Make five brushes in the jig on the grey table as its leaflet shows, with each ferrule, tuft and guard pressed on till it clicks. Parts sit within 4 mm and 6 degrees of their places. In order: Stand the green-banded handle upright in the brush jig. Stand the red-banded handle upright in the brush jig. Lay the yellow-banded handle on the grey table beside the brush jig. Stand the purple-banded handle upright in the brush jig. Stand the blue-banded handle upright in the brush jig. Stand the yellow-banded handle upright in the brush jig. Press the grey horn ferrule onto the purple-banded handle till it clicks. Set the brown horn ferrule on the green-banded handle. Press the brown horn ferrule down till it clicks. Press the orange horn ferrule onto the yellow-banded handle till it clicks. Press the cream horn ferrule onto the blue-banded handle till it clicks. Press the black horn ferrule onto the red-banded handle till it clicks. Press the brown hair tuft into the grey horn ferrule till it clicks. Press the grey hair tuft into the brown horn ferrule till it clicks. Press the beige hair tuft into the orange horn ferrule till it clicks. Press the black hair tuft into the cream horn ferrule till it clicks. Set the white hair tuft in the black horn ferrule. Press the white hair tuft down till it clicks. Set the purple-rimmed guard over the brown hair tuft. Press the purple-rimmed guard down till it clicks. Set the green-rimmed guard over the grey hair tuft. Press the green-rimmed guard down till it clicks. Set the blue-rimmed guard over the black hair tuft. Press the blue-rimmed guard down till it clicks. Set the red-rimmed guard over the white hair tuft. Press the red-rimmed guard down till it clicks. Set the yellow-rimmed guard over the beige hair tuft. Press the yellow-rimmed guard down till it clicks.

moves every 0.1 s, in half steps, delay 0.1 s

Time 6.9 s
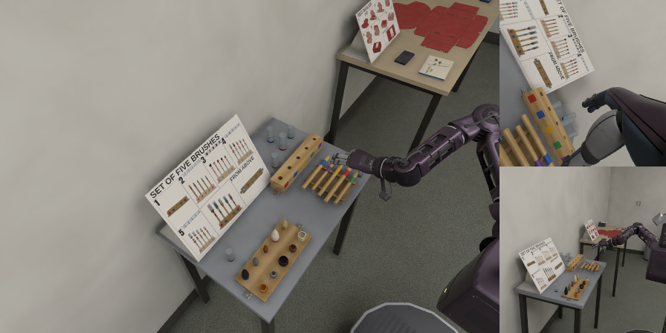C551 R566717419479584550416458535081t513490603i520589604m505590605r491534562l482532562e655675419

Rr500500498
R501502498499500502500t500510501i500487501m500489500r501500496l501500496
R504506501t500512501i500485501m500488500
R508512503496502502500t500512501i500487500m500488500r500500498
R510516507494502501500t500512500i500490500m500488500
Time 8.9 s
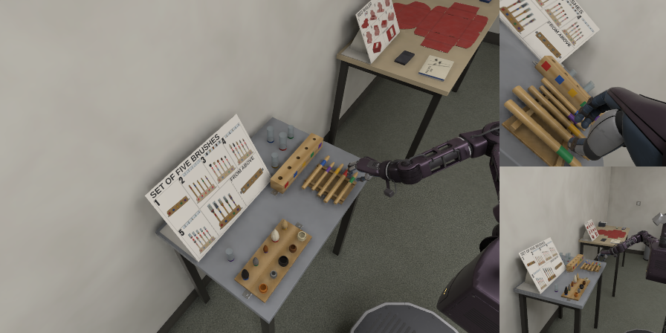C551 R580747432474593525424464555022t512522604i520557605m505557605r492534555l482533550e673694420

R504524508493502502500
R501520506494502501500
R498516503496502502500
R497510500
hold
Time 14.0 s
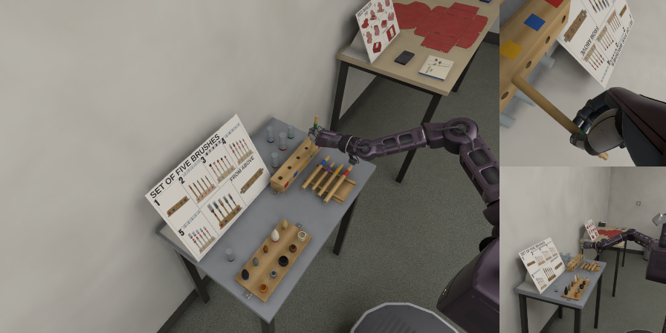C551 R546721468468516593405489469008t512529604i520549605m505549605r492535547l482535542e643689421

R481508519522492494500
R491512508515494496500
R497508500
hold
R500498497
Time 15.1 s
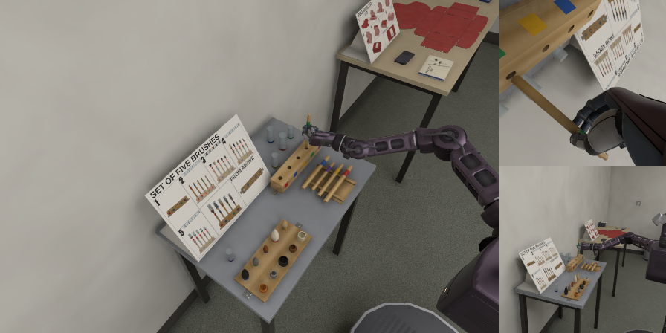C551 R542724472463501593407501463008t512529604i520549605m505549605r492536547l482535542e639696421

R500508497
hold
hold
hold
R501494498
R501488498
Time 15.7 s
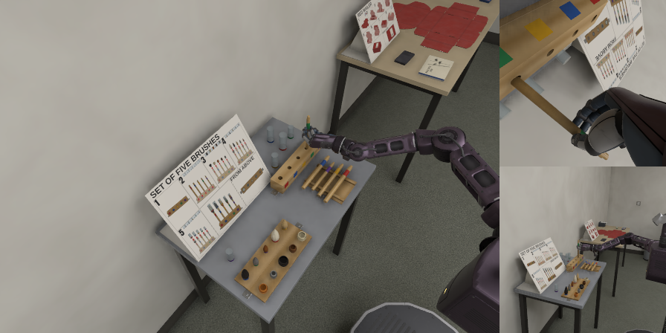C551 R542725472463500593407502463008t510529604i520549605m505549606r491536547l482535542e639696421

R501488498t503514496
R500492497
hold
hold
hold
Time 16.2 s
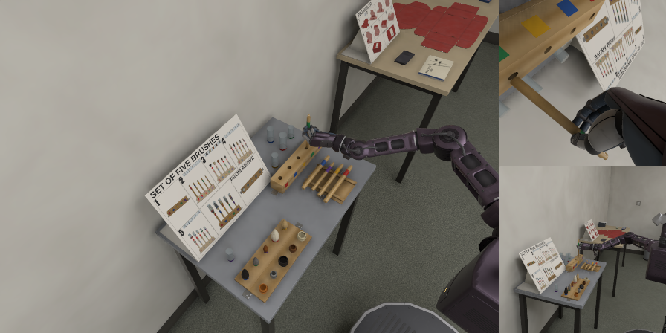C551 R542724472463500593407502463008t511529605i520549605m505549606r491536547l482535542e639695421

R501500496499500504500
R499504494500500507500e500508500
hold
hold
R500504497
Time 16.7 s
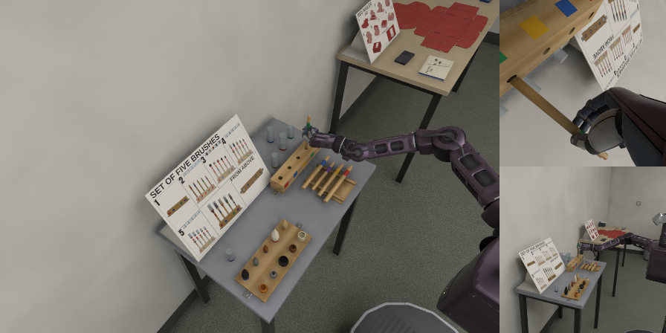C551 R542724472463499593407499463008t511529605i520549605m505549606r491536547l482535542e639696421

R500510497t503515495i498493498
R500510497
hold
hold
hold
R500512497
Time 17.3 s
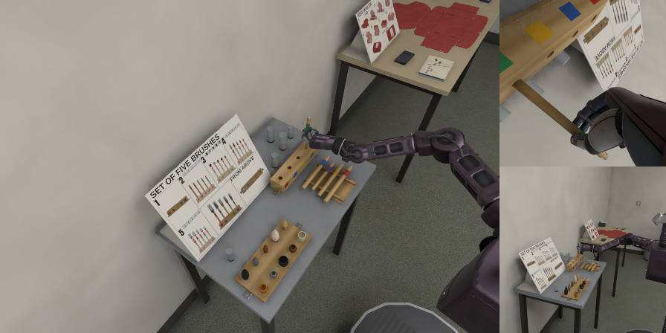C551 R542726472463499593407499463007t511529605i519549605m505549606r491536547l482535542e638698421

R501526496
R501538496
R501538498
R500532497
R500524497t503511496i499495498m500494498
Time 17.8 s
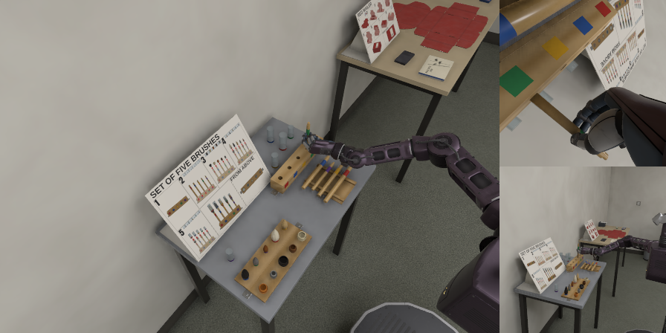C551 R542734472463499593407499463008t511529605i519549605m505549606r491536547l482535542e637704420

R500512497t501504499i500498499m500498499
R500504497t500499500i500501500m500501500
Rt500497500i500503500m500503500
R501500496t500495500i500505500m500505500
R506500485t501493500i500508500m500507500r500498502l500499503
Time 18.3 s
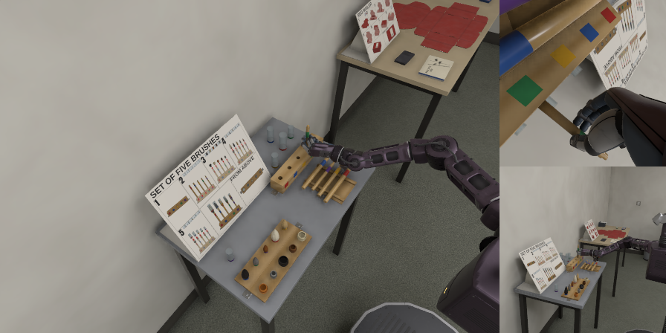C551 R542736471463499593407499463013t511526605i519552605m505552606r491536547l482535542e637705420

R511500471497500500500t501495500i500505500r500498503e514488505
R516498465486504505500m500503499r500498506l500498505e518482506
R515496466477508508500l500499503
R518498469470512510500
R519500467464512511500r500500503l501500501
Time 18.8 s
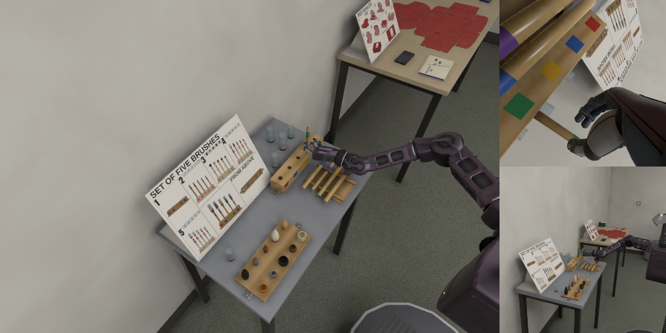C551 R546737464467510594406490468023t512521605i520557605m505557605r491534553l481533547e641702421

R522500467462514511500l501500501
R525500466463514513500l501500501
R525502466463514513500l500500501
R525502469463512513500l500500502e520490503
R524502471463512513500e520484503
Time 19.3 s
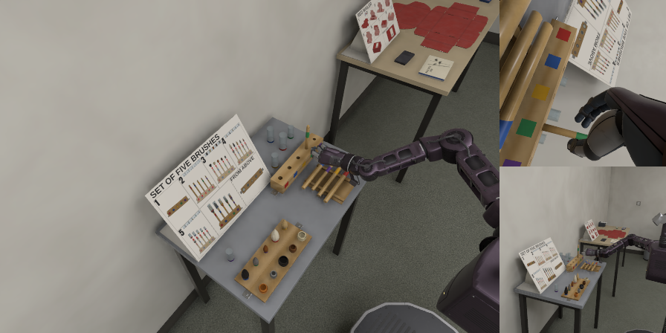C551 R552738456475538589405472485023t512521605i520557605m505557605r491534555l482533549e647699422

R525502469464512511500e523488502
R525504469463514510500
R526502472462514511500
R526506472463514513500
R527506473463512513500
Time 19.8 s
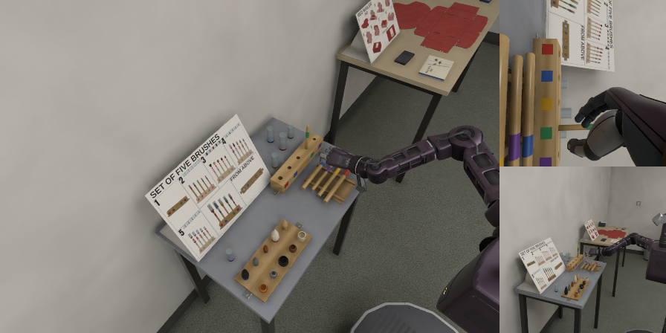C551 R559740449479562576408461507023t512521605i520557605m505557605r491534555l482533550e653698422

R526508472463512513500
R526508472463514513500
R526508472464514511500
R527510473463512510500e526494499
R526512475462512511500
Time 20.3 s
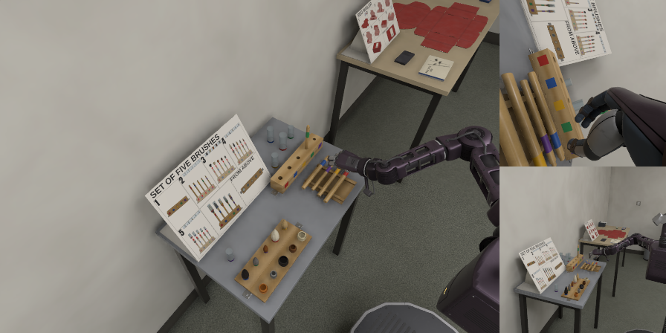C551 R566744442479581555414458530023t512521605i520557605m505557605r491534555l482533550e659698422

R525512476463514513500
R525516476464514511500
R521520478464512511500
R516522482467510511500
R510520490474510508500
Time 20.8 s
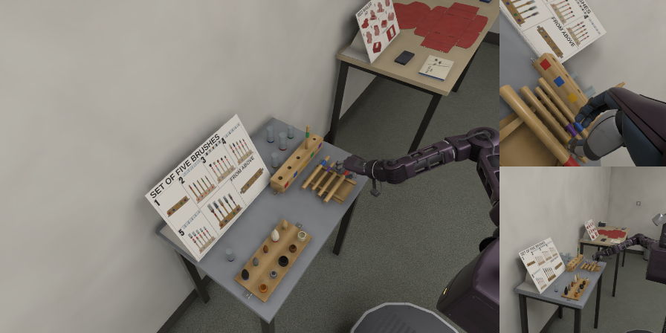C551 R571748436475592532422462550023t512521605i520557605m505557605r491534555l482533550e665700422

R504518495481506506500
R500512500488504503500
R498506499493502502500
R498502499
hold
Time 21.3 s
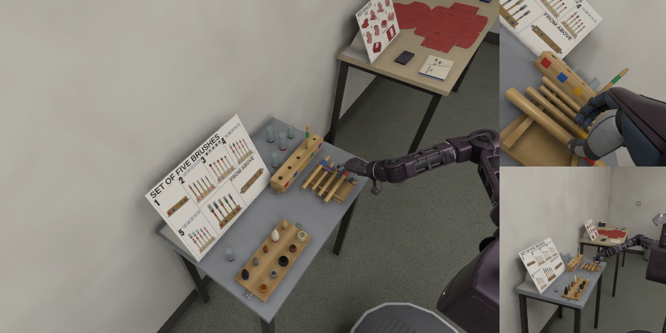C551 R572751436473594521426466558023t512521605i520557605m505557605r491534555l482533550e666702421

hold
hold
R496516502
R494532505
R491536506
R492526504
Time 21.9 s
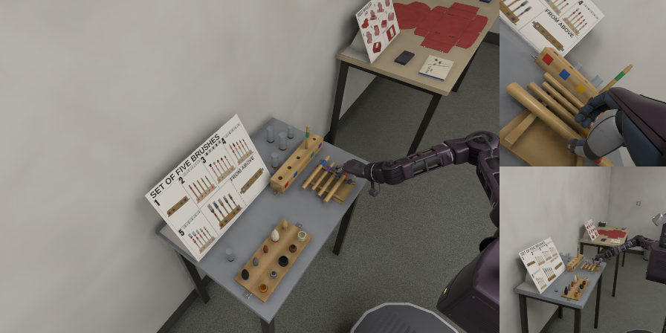C551 R571756436473594520426466558023t512521605i520557605m505557605r491534555l482533550e665703421

R496514502
hold
hold
Rt501506500i500496500m500496500
hold
R498500499i500496500m500496500
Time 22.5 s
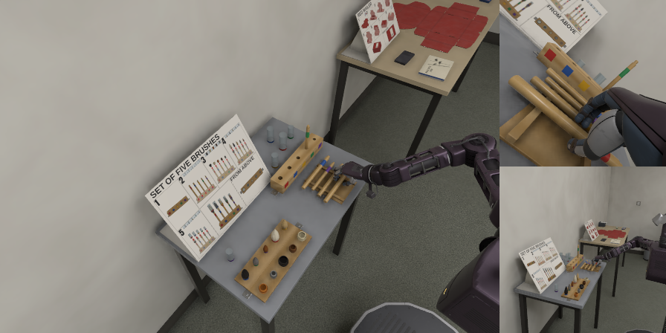C551 R570758437473594521426466558019t512524605i520555605m505556605r491534555l482533550e664706421

Rt500505500i500495500m500496500
Rt500505500m500496500
Rt500500499i501500500m500498500
Rt500506498i500498499m500499499
Rt501512496i499495498m500497498r500500498l501500498
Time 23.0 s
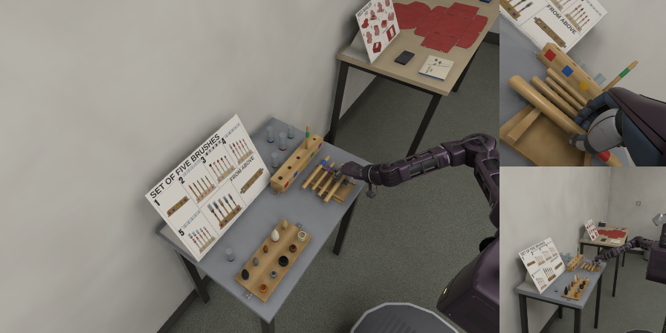C551 R570758437473594521426466558013t513526605i520552606m505552605r491534555l482533550e664706421

R500498497t501516495i499493498m500494498
R500486497m500494498r500500497e502486501
R498472499503498500500i499492497m499493497l501500498
R492462497512496497500t502513496r500500498
R484462495523492492500r500500498l500500498
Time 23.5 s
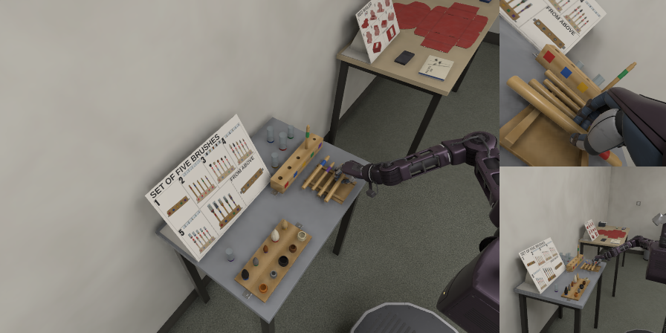C551 R570756437473594521426465557011t512529604i520552605m506552605r491534553l482533548e664704421

R472460494530488490500r500500498l500500498
R464458495534488488500
R458460493537488487500t502514495i499494498m500494498r500500498l500501498
R455462494537486487500
R454464495538486489500e452478501
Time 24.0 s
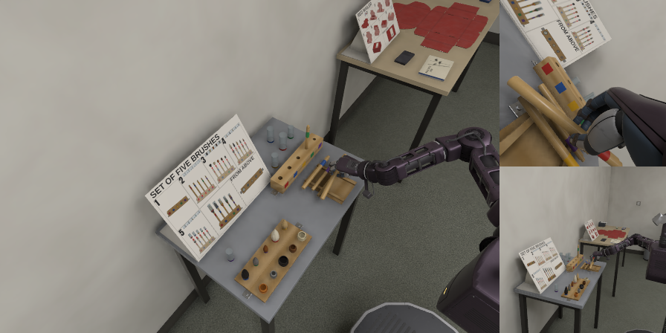C551 R563746437478588542418460541011t513528605i520551605m505551605r492533550l482533545e657699422

R455466494537486490500r500501498l500501499
R452466494537486490500
R452468494536488489500
R452470494537488487500
R452472494537486487500
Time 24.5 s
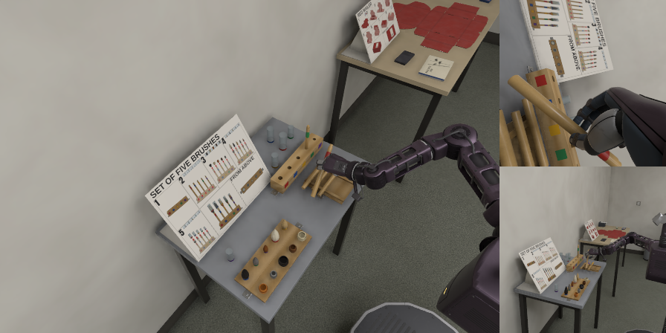C551 R551737437479573565411459518011t513529604i520551605m505552605r492534548l482535544e644695422

R452472494537486487500e451478489
R452472494537486487500
R452472494536486489500
R451472496536486489500
R451474496536488489500
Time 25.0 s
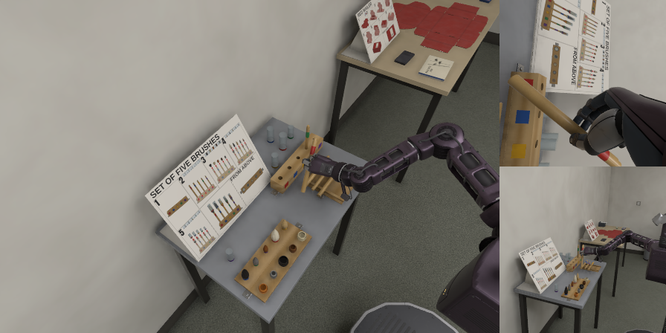C551 R538729437477549584406468493011t513529604i520551605m505552605r492534548l482535544e630690418

R450474497538488489500
R451476496538486489500
R450478497537486487500
R448480496536486489500e458490479
R448484496536488489500e455494477
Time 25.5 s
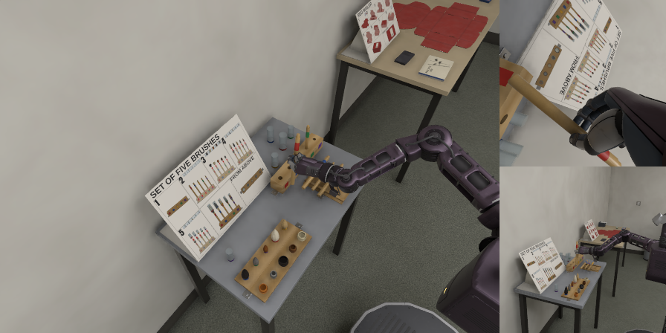C551 R525723437471523593405483474011t513529604i520551605m505552605r492534548l482535544e620688413

R452490497533488489500e463502480
R460498497527490490500e470508483
R474506498520492493500e477510488
R485512496515494496500e486510492
R495510496e497508498
